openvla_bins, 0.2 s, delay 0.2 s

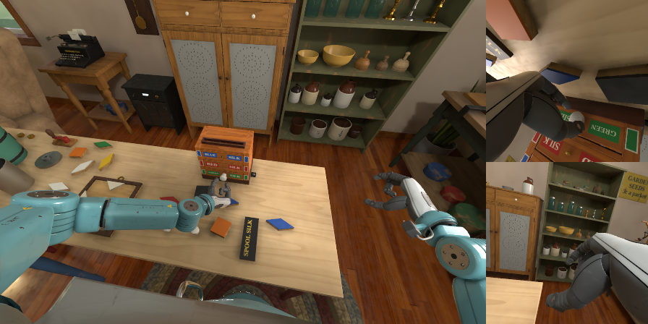R 368 77 522, -35 4 94, 48 -85 21, 41, tips 15 8 124, 15 85 125, 6 43 74. L -81 82 712, 2 -66 76, -73 -52 -43, 17, tips 19 -24 124, 15 -69 125, 7 -44 63. Base. Camera 651, 0 -64 -76

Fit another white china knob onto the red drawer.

128 128 128 128 128 128 110 128 128 128 128 128 128 128 128 128 128 129 127 128 128 128 53 127 130 128 128 126 128 127 128 130 128 128 128
